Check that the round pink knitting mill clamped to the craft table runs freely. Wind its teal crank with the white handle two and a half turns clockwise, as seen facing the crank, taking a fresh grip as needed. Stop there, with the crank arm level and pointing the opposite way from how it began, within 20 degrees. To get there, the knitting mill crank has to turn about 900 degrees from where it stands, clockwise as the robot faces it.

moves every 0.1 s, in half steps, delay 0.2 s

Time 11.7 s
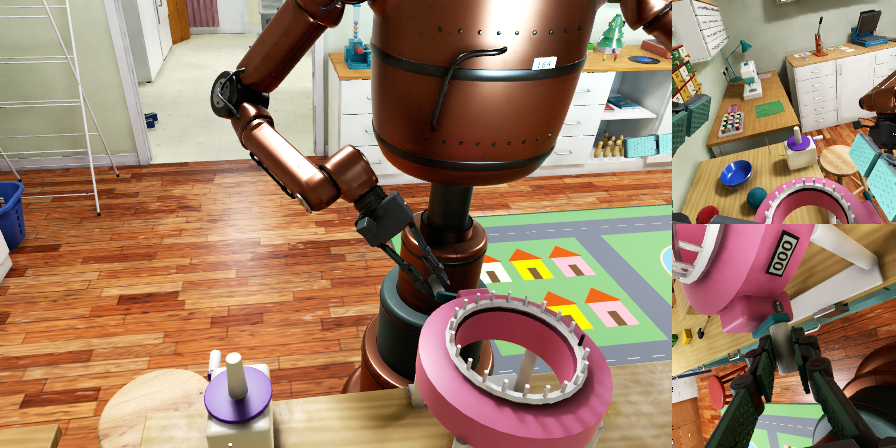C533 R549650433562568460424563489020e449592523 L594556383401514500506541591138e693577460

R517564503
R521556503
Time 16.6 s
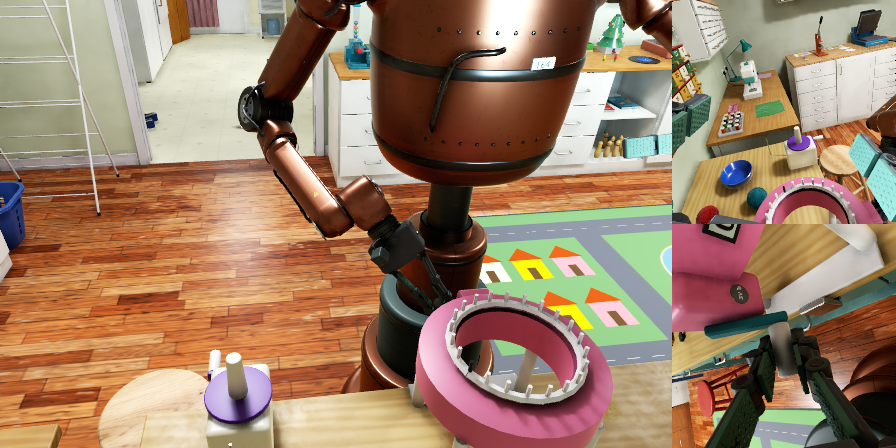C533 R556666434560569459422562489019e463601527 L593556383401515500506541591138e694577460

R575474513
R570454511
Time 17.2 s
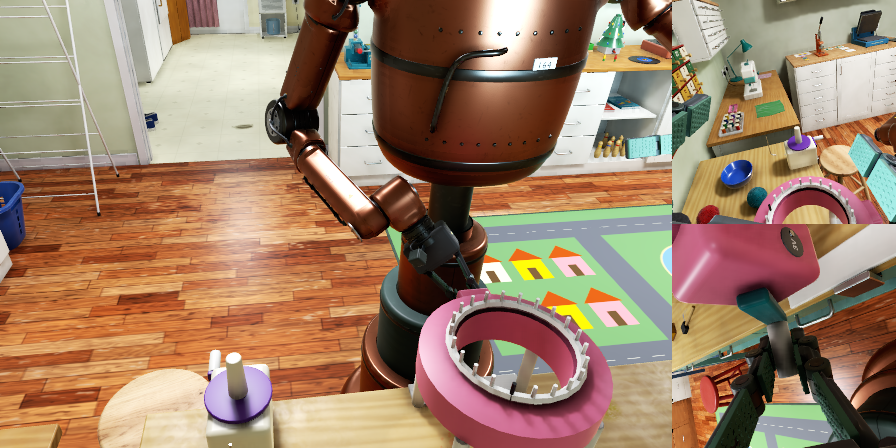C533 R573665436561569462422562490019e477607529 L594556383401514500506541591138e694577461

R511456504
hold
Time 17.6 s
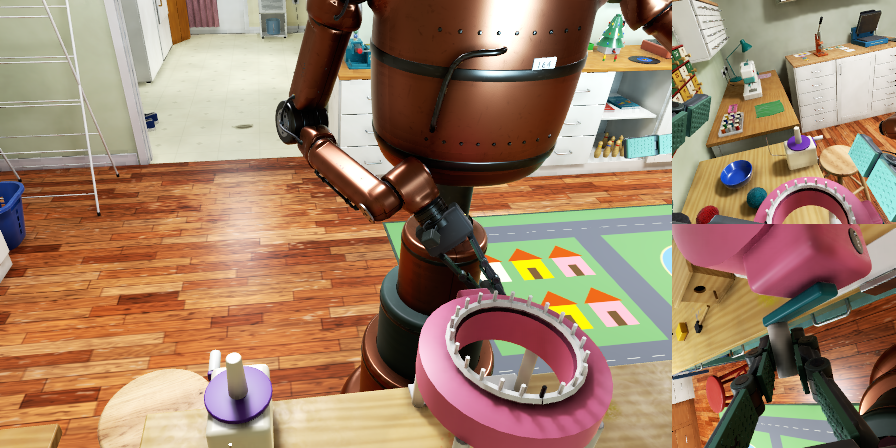C533 R578656437561569461422562489019e482608531 L594556383401514500506541591138e693577460

hold
hold
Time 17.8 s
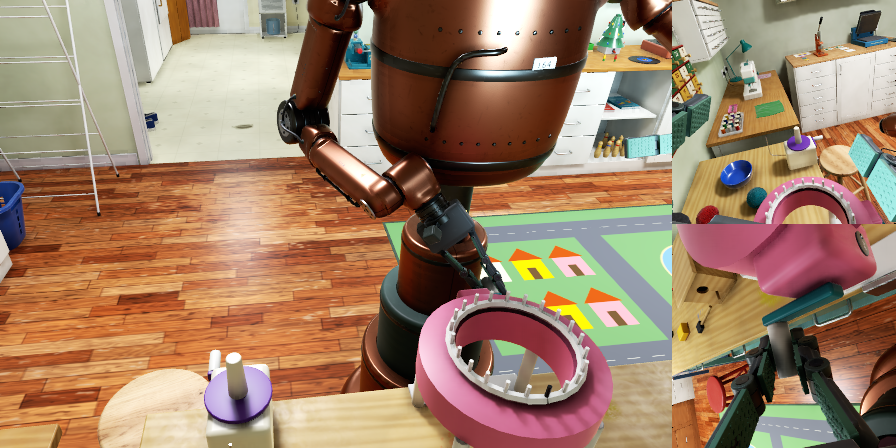C533 R578655437561569461422562489018e483608531 L594556383401514500506541591138e694577460

R501496502499500503540
R502496499499500503540
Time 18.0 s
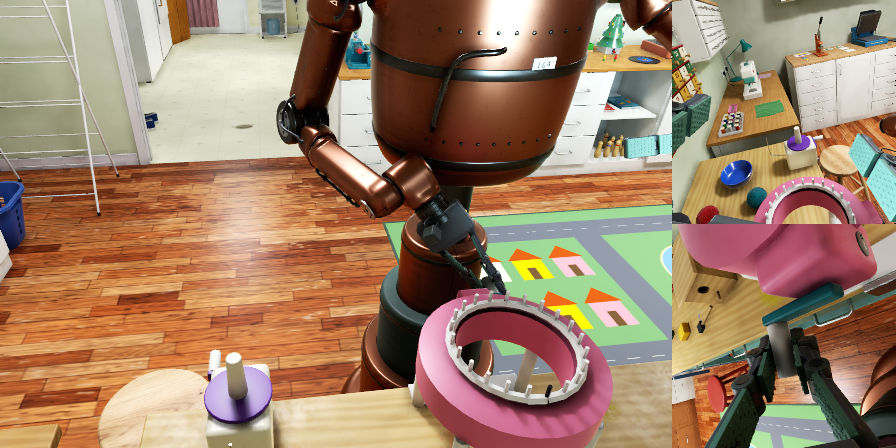C533 R578654437561569461422562489018e483608531 L594556383401514500506541591138e694577460

R500498500499500503540
R497500504
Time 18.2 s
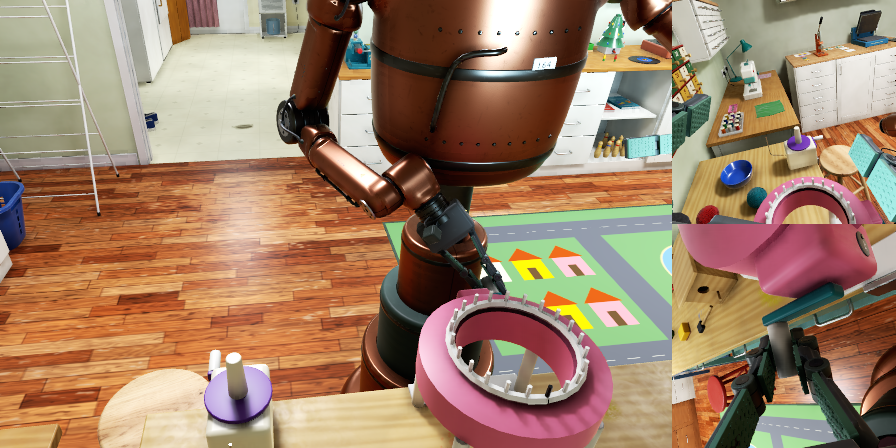C533 R578654437561569461423562489020e483608531 L594556383401514500506541591138e694577461

R491494509501500502500
R482486518
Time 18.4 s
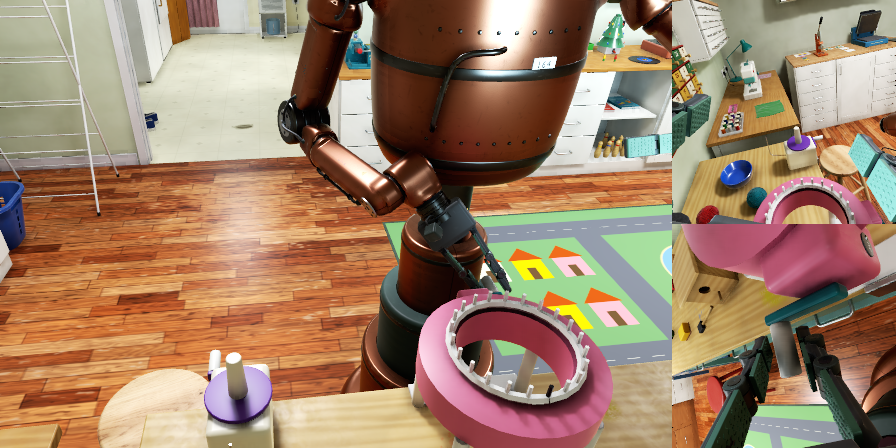C533 R578654437560569460422562489034e483608531 L594556383401514500506541591138e694577461

R470470530
R456454543
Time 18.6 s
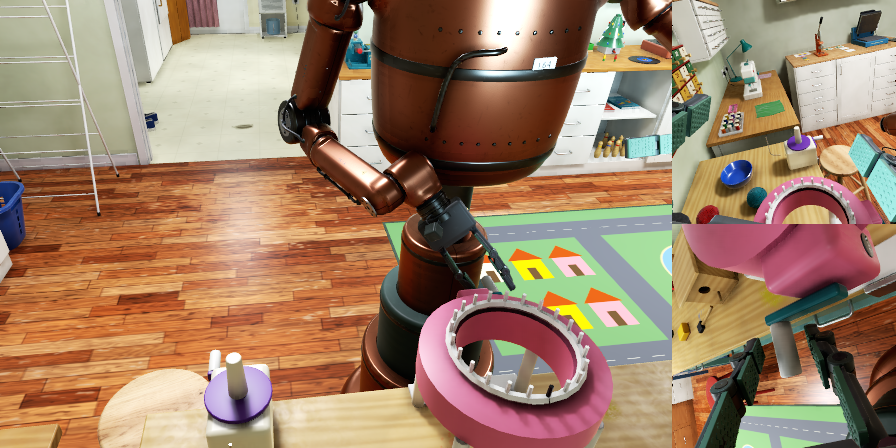C533 R578653437560569460422561489052e483608532 L594556383401514500506541591138e694577461

R446440554e444458551
R442434559
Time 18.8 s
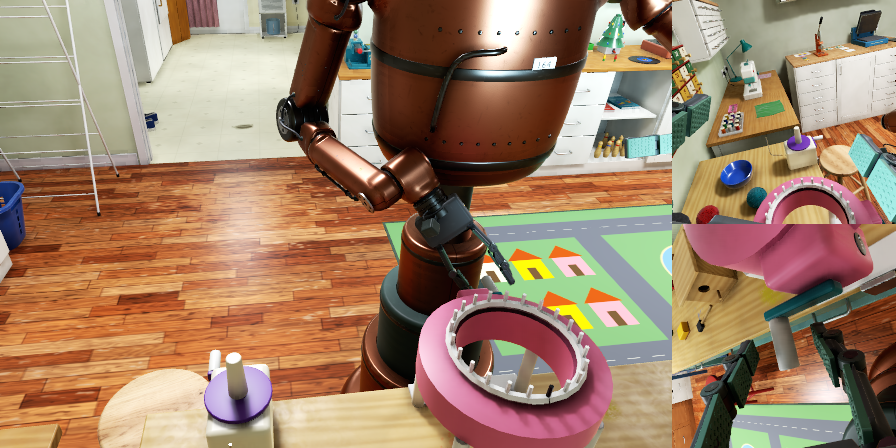C533 R576652439560570460422561489060e482607534 L594556383401514500506541591138e694577461

R448440553
R458454542
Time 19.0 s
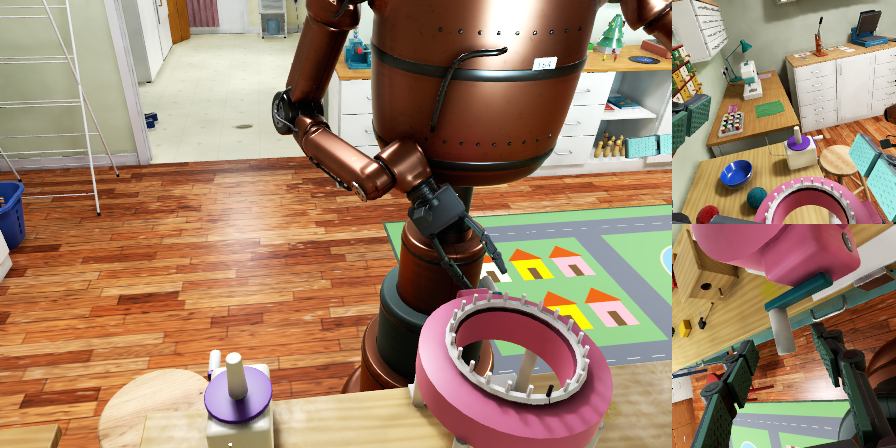C533 R572647443560570460422561489060e478604538 L594556383401514500506541591138e694577461

R475472527
hold
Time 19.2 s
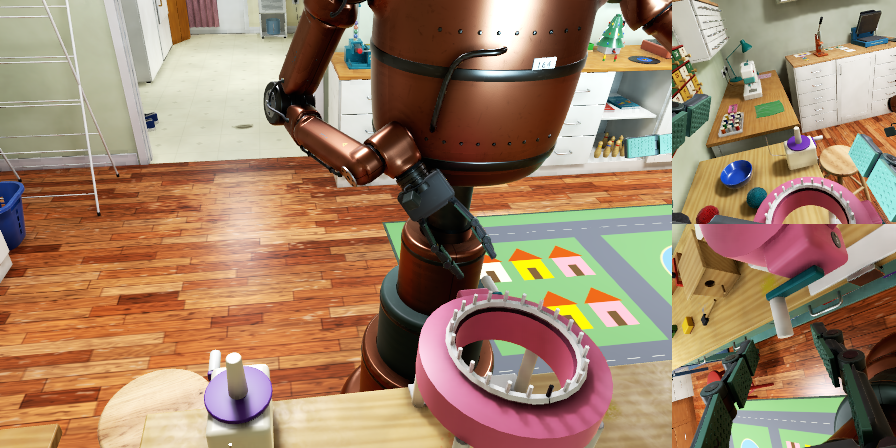C533 R567642447560570460422561489060e473600542 L594556383401514500506541591138e694577461

hold
hold
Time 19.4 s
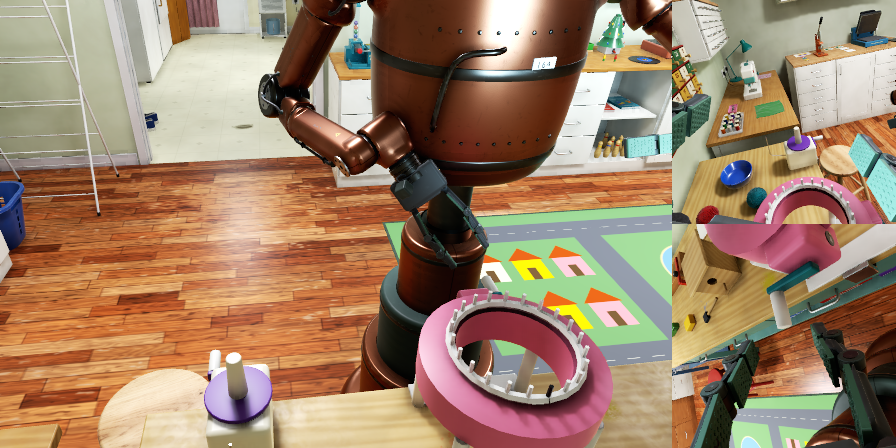C533 R565639450560570460422561489060e470597545 L594556383401514500506541591138e694577461

hold
hold
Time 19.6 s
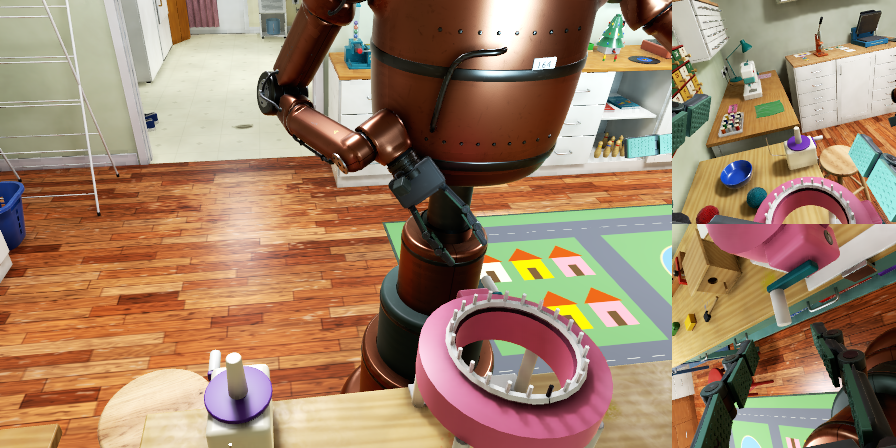C533 R564639451560570460422561489060e470597545 L594556383401514500506541591138e694577461

hold
hold
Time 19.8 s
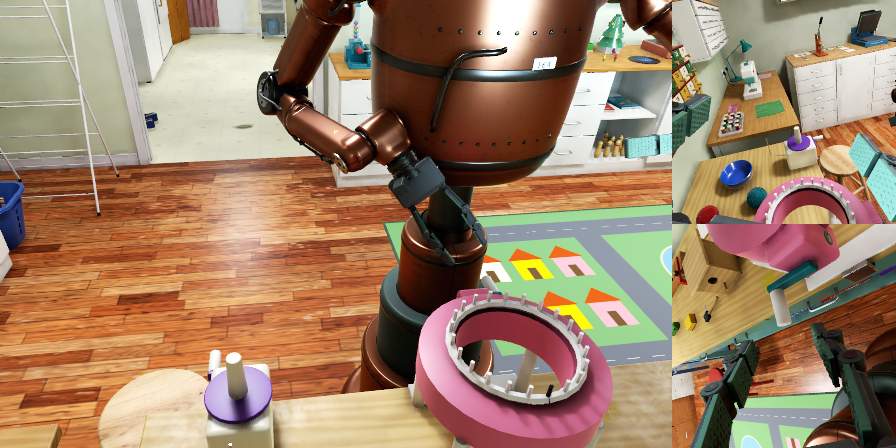C533 R564639451560570461422561489060e470597545 L594556383401514500506541591138e694577461

hold
hold
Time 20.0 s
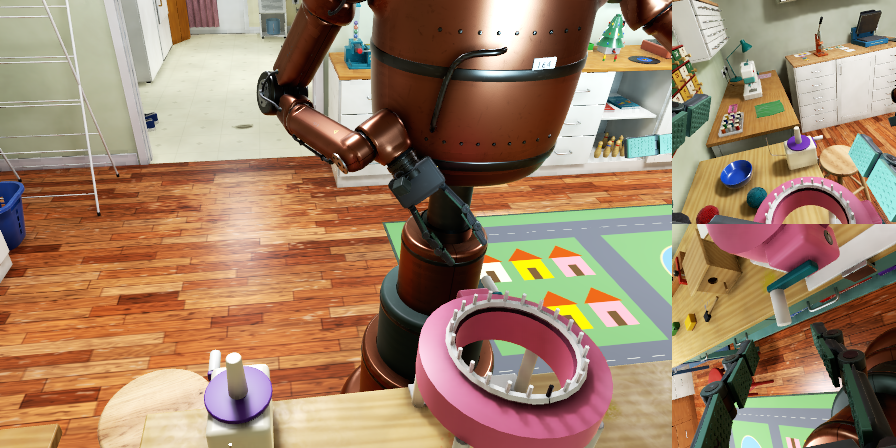C533 R564639451560570461422561489060e470597545 L594556383401514500506541591138e694577461

hold
hold
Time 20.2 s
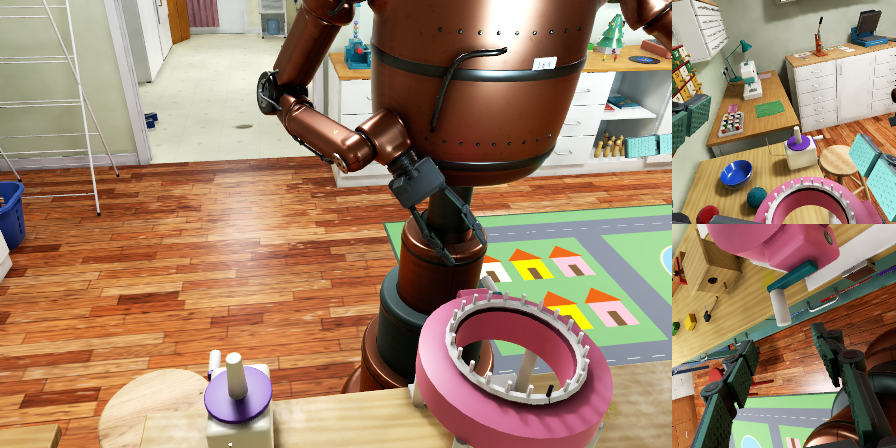C533 R564639451560570461422561489060e470597545 L594556383401514500506541591138e694577461

done
